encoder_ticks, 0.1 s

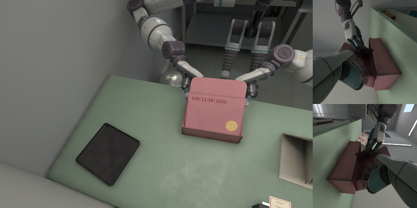R joints 47 75 -29 133 47 -18 -37, 657 -230 997, 89 6 -46, 4 98 21, 0, tips 22 53 151, 29 70 153, 6 72 153. L joints 88 42 -78 138 -1 -63 8, 640 -31 994, 88 7 -46, -19 96 -22, 0, tips 22 -52 150, 31 -69 153, 6 -72 152. Torso joints 412. Base. Camera 1103 -133 1654, -49 -30 -82, -33 93 -14
2577,2902,1723,3563,2583,1843,1630,0,22,53,151,29,70,153,6,72,153,3054,2530,1164,3615,2040,1333,2143,0,22,-52,150,31,-69,153,6,-72,152,412,0,0,2048

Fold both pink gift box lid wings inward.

2442,2867,1805,3563,2393,1916,1696,0,24,72,142,29,54,147,6,70,152,3002,2529,1138,3613,1887,1349,2139,0,24,-71,142,29,-55,147,6,-68,151,412,0,0,2048
